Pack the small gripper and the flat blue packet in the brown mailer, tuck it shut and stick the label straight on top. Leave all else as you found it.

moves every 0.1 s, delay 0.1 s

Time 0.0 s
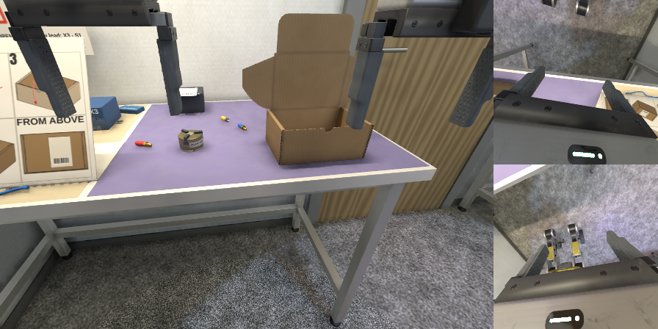C532 R543525307500600500600500506110e601503280 L464523310500600500400500494110e407501279 E497531

hold
E510501
E534505
E562509
E578511
E572510
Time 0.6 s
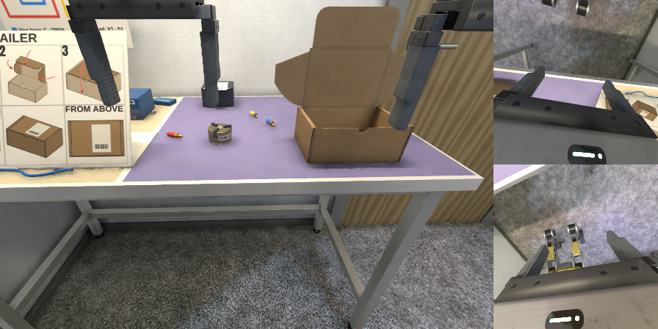C534 R559524297500600500599500485110e610503257 L482522316500600500401500515110e420500297 E509533

E547506
hold
hold
hold
hold
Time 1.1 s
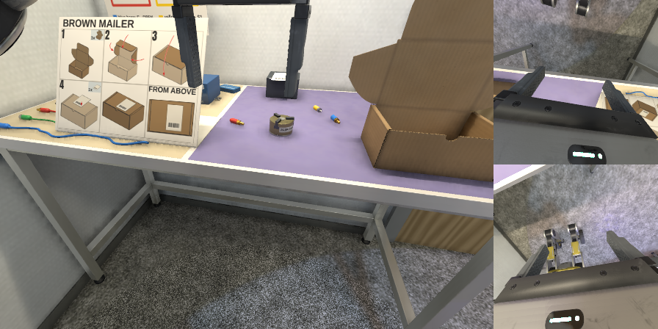C535 R570524286500600500595500469110e613502239 L497522318500600500405500531110e433500309 E518534

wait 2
R500499500 L500499500
R500494500e500494500 L500494500e500494500
R500486500e500486500 L500486500e500486500
R500480500e500480500 L500479500e500480500
R500476500e499478501 L500476500e501478499
R500475500e498478501 L500476500e502478499
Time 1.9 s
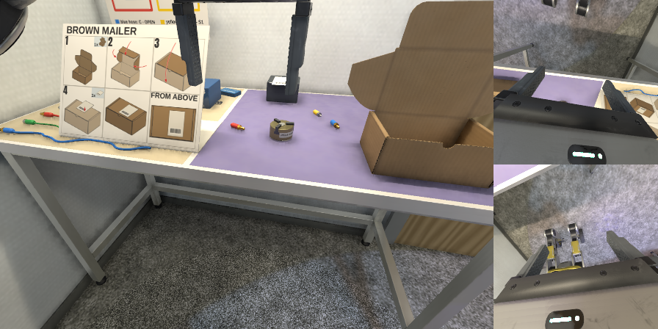C535 R570523286500600500595500469110e613501239 L497521318500600500405500531110e433498309 E518534

R500479500e499480500 L500480500e501480500
R500482500e501481500 L500482500e500481500
R500487500e502483499 L500486500e498483501
R500494500e502490499 Le498490501
hold
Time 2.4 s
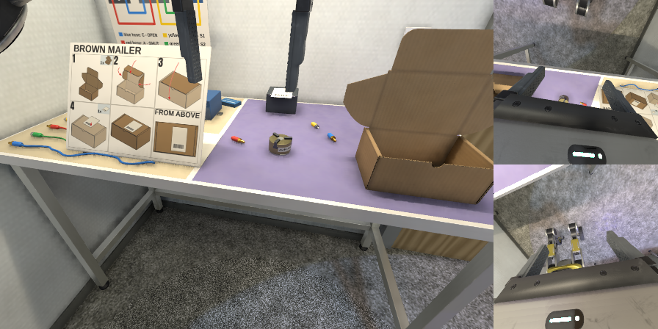C535 R570523286500600500595500469110e613502239 L497521318500600500405500531110e433499309 E518534

hold
hold
hold
B500500499
B501500493
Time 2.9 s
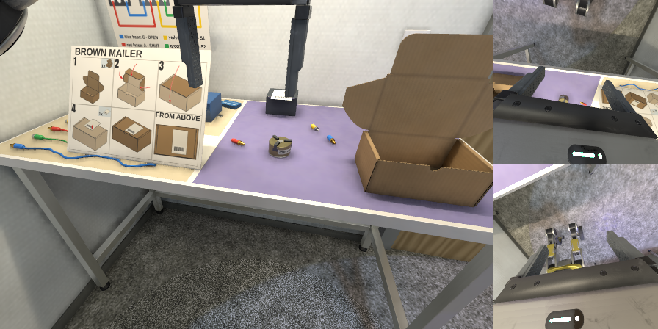C535 R570524286500600500595500469110e613502239 L497522318500600500405500531110e433500309 E518534

B503500482
B505500468
R501500500 L501500500 B506500456
R501500499 B507500445
L501500500 B509499437
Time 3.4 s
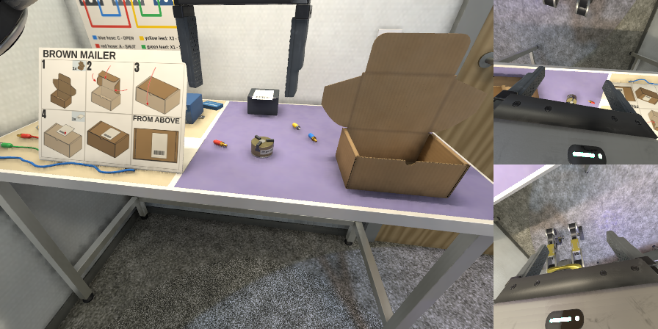C535 R570524286500600500595500469110e614502236 L497522318500600500405500531110e436500311 E518534

L501500500 B510499431
B510499428
B510499427
B510500429
B510500432
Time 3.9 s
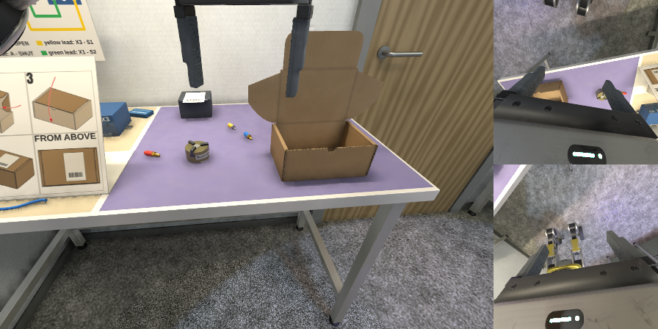C535 R570524286500600500595500469110e614502236 L497522318500600500405500531110e436500311 E518534

R500500500 B509499439
B507499447
B506500458
B504500470
R499500501 B502500483
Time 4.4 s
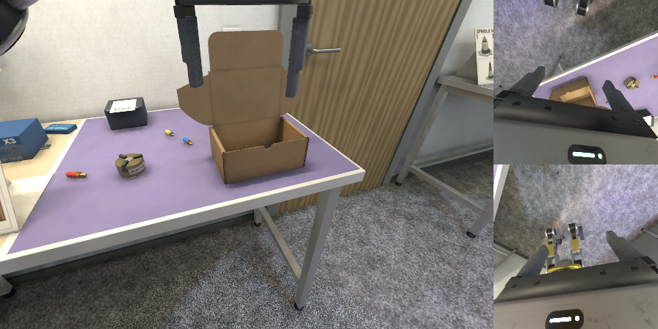C535 R570524286500600500595500469110e614502238 L497522318500600500405500531110e434500310 E518534

hold
R499499500 L499500500
hold
hold
R500500500
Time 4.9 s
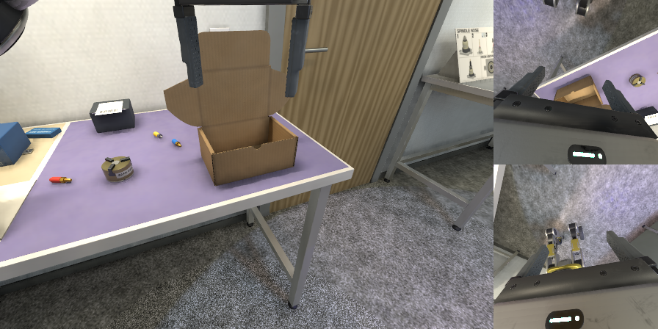C535 R570524286500600500595500469110e613502239 L497522318500600500405500531110e433500309 E518534

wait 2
L491506505500496500494e488498496
L480513511500491500500e475496491
L470518517500487500500e467496487
L464522521500484500500e464497484
L461524523500483500500e465503485
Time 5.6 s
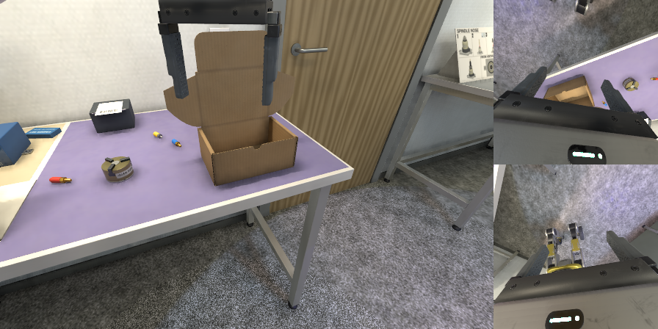C535 R570524286500600500595500469110e613502239 L487528323500600500401500516104e420498304 E518534

L460524523500482500500e468512490
L460524523500482500500e471517493
L460525523500482500500
L461525523500482500500
L461524522500483500500
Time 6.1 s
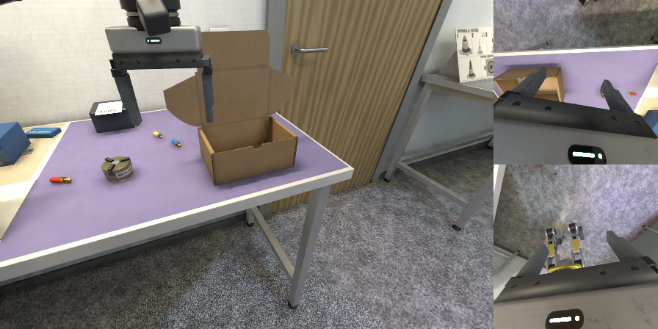C535 R570524286500600500595500469110e613502239 L465542336501600500402500481104e404507299 E518534

L460524522500483501500
L460525523501482501500
L461525523501482500500e485514492
L461524523500482500500e488511493
L461524523500483500500e491511495
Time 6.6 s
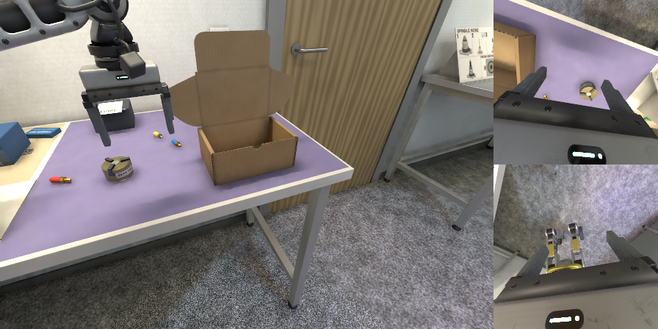C535 R570524286500600500595500469110e613502239 L443556348501600500414500449104e395516295 E518534

L460525523500483501500
L461524522500483501500
L464522521501484500500
L471518517501487500500
L480513512501491501500
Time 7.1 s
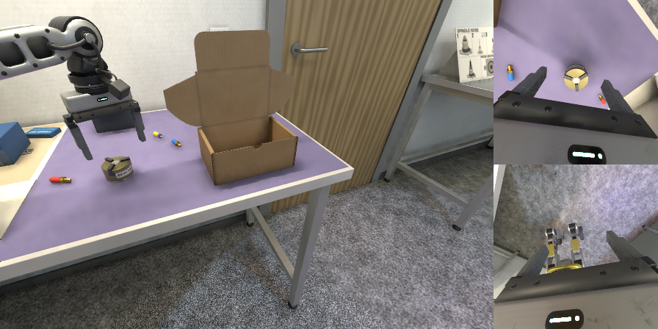C535 R570523286500600500595500469110e613502239 L422569360500600500434500425104e393522295 E518534

L490506506500495501500
hold
L500500500
hold
L500501500
L501508500
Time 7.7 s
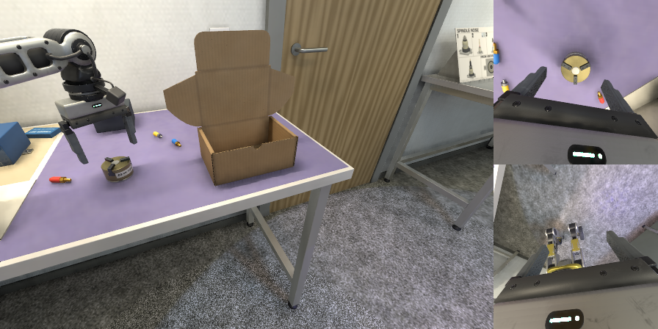C535 R570523286500600500595500469110e613502239 L418571362500600500439500421104e393522295 E518534

L501517500
L500523500
L500525499
L501522499
L501517500
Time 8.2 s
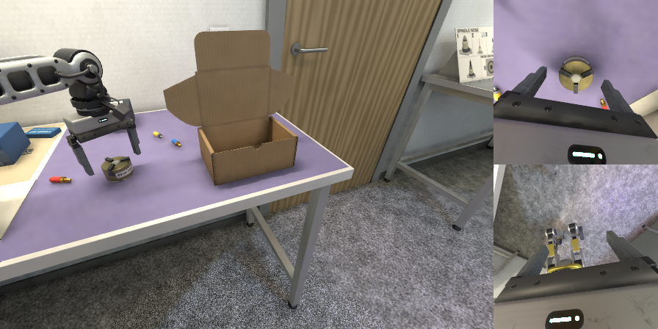C535 R570523286500600500595500469110e613502239 L418582362499600500439499421104e392526295 E518534

L500510500
hold
hold
hold
L500500500500500500460
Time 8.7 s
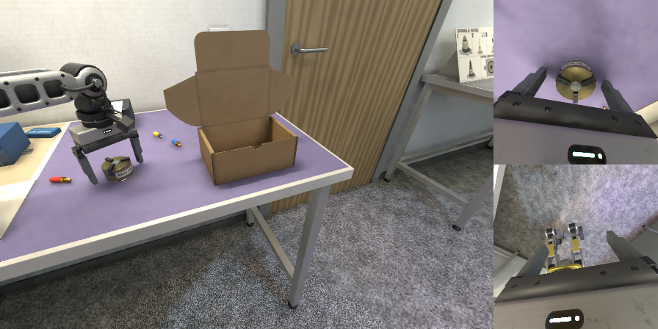C535 R570523286500600500595500469110e613502239 L418585362500600500439500421104e392526295 E518534

L500500500500500500460
L500500500500500500460
L500500500500500500460
L500500500500500500490
L500500500500500500490
L500493500500500500490
L500480500
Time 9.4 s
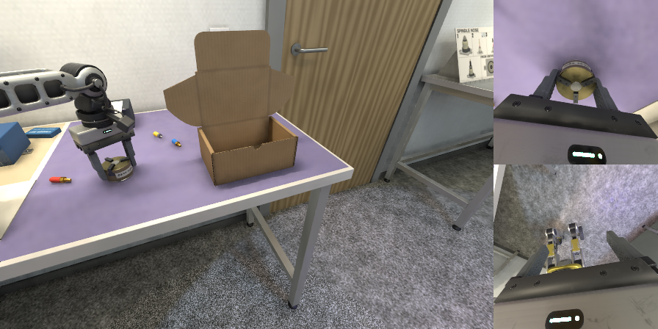C535 R570523286500600500595500469110e613502239 L418585362500600500439499421064e392526295 E518534

L508467499501497499500
L522462497501492500500
L533465495500487500500
L541473493500483500500e513484509
L545480492500481500500e516484511
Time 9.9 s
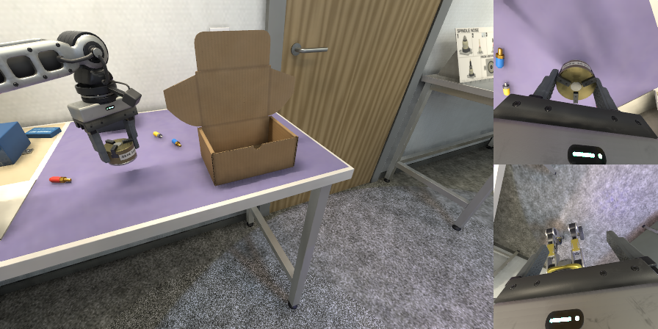C535 R570523286500600500595500469110e613502239 L428569361500600500452500412064e396520297 E518534

L546482492500481500500e518485511
L546482493500482500500
L545482495500481500500
L544485499500481499500
L544488504500481499500
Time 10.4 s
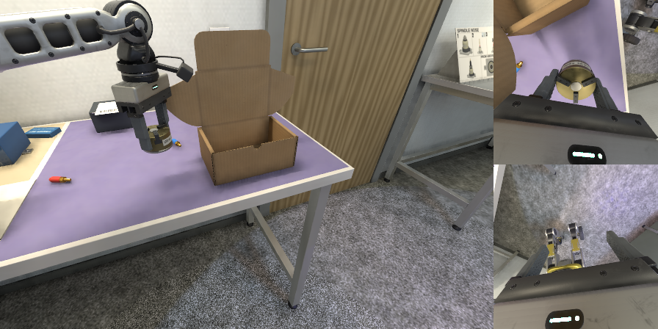C535 R570523286500600500595500469110e613502239 L454560357500600500486500401064e408512304 E518534

L543491511500481500500
L542494518500481500500
L541496523500482500500
L540498526501482500500
L535498525501483500500
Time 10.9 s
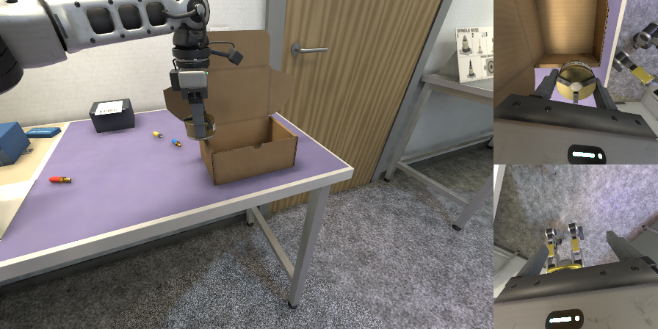C535 R570523286500600500595500469110e613502239 L477556366500600499522499402064e433510314 E518534

L527498520501487500500
L516499513501492500500
L506499506
hold
hold
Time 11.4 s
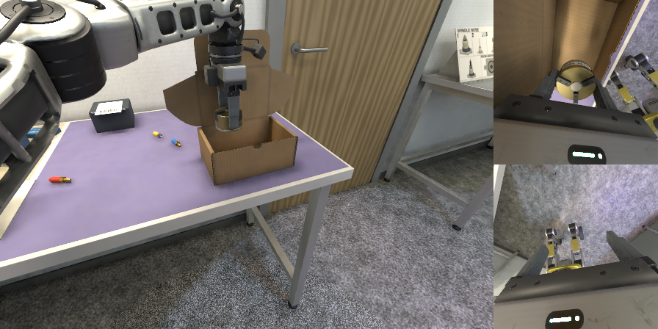C535 R570523286500600500595500469110e613502239 L488557374500600500538500408064e446511316 E518534

hold
hold
L500508499
L500519499
L500528500e493508502
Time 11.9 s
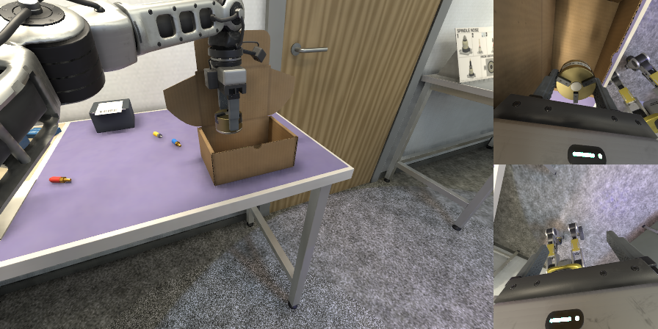C535 R570523286500600500595500469110e613502239 L488561374500600500538500407064e445513316 E518534

L500532500e493509502
L500534499
L500533499
L500527499
L500520500
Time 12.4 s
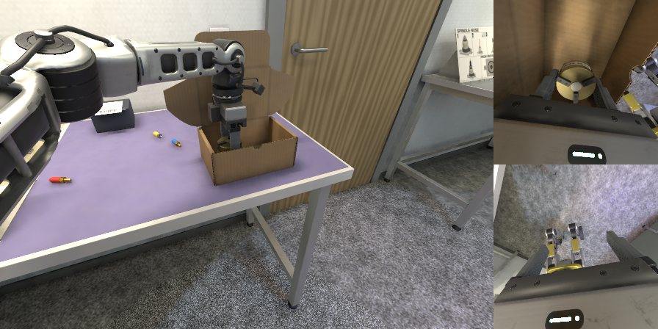C535 R570524286500600500595500469110e613502239 L488579374500600500538500407064e442520318 E518534

L500514500
L500511499
L500505500
hold
hold
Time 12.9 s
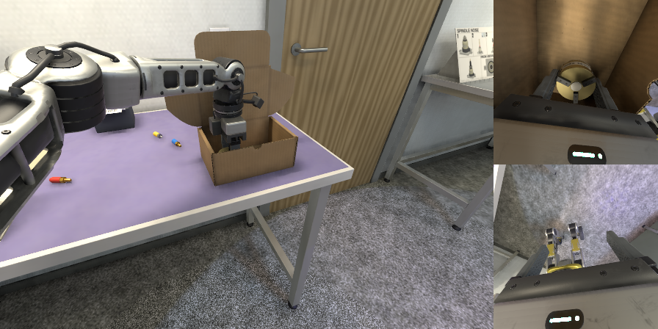C535 R570524286500600500595500469110e613502239 L487585374500600500538500407064e442522319 E518534

hold
L500500499500500500510
hold
hold
hold
L500493500
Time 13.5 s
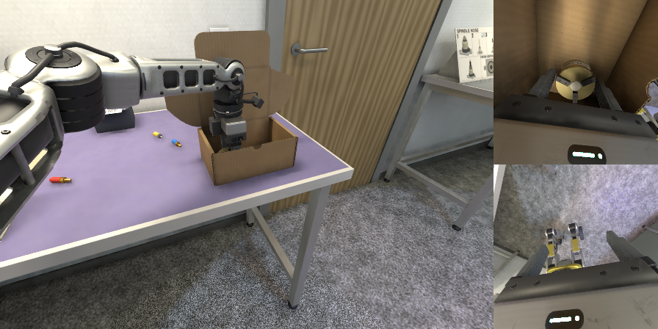C535 R570524286500600500595500469110e613502239 L488585374500600500538500407074e441522319 E518534

L500480500
L500465500
L500454500
L497452498501498500500
L491458495502494500500
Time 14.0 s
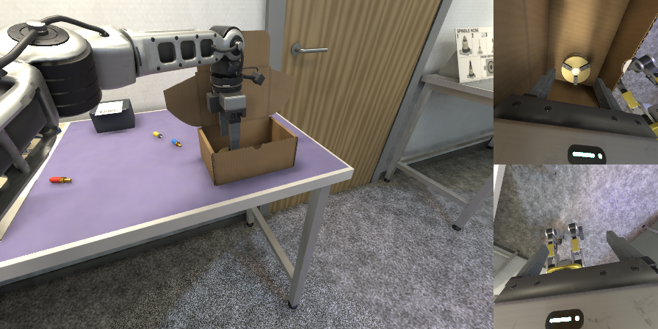C535 R570524286500600500595500469110e613502239 L487565373500600501539501408074e442514317 E518534

L484471492503489500500
L478487488504485500500e468485489
L475497486505483500500
L474500485505482499500
L474500485505482499500
